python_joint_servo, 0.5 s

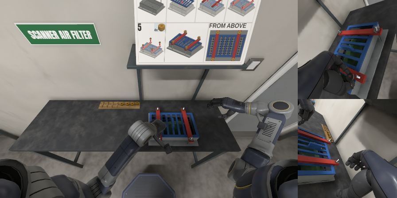R joints 62 38 -21 77 76 -106 -73, 453 -378 181, 21 31 -93, 53 76 38, 65, tips 15 7 124, 21 86 126, 4 87 125, -12 87 122, -28 89 109. L joints -32 8 -14 117 -3 -88 7, 342 -53 123, 0 1 -100, -78 63 1, 8, tips 15 -30 124, 15 -62 126, 7 -44 67, -10 -41 60, -21 -40 54. Torso joints 687. Base. Head 0 49. Camera 111 -2 685, 66 0 -75, 0 -100 0
right.servo_j([1.090, 0.659, -0.359, 1.348, 1.329, -1.853, -1.269])
right.gripper.move(0.065)
right.move_thumb(0.015, 0.007, 0.124)
right.move_index(0.021, 0.086, 0.126)
right.move_middle(0.004, 0.087, 0.125)
right.move_ring(-0.012, 0.087, 0.122)
right.move_little(-0.028, 0.089, 0.109)
left.servo_j([-0.563, 0.132, -0.238, 2.035, -0.053, -1.529, 0.117])
left.gripper.move(0.008)
left.move_thumb(0.015, -0.030, 0.124)
left.move_index(0.015, -0.062, 0.126)
left.move_middle(0.007, -0.044, 0.067)
left.move_ring(-0.010, -0.041, 0.060)
left.move_little(-0.021, -0.040, 0.054)
torso.move(0.687)
base.move(0.000, 0.000, 0.000)
head.move(0.001, 0.850)

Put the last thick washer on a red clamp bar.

right.gripper.move(0.064)
right.move_thumb(0.015, 0.006, 0.124)
right.move_ring(-0.013, 0.087, 0.122)
left.servo_j([-0.578, 0.130, -0.251, 2.016, -0.049, -1.508, 0.122])
left.gripper.move(0.000)
left.move_thumb(0.016, -0.035, 0.123)
left.move_index(0.016, -0.058, 0.125)
